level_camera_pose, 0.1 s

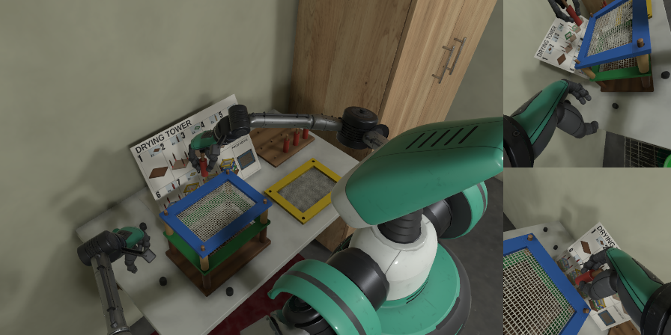R -122 870 856, 0 100 -1, -92 0 40, 14, tips 15 33 124, 23 61 125, 6 63 125, -10 42 56, -22 42 51. L -277 947 596, -1 100 -1, -18 -1 -98, 46, tips 15 -16 124, 24 -77 125, 6 -77 125, -10 -40 65, -21 -39 59. Base. Camera 1139, 1 71 70, 100 -2 0
R469717464500600499408500540014t500500500i500500500m500500500r500500500l500500500 L431737399499600499482499402046t500500500i500500500m500500500r500500500l500500500 B500500500

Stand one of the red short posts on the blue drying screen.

R461714453499600499408499540000t502514496i499493498m500493497l501499501 L431737399499600500482499402046l500500499
